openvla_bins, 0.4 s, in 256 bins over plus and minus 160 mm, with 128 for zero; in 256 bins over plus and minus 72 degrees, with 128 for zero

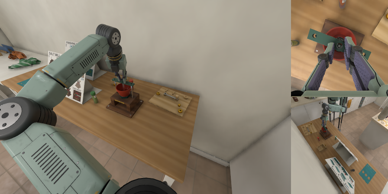R -136 -107 628, 2 51 86, 100 6 -6, 21. Base. Camera 534, 0 -76 -64

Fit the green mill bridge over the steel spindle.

127 129 129 128 129 129 0 128 128 128
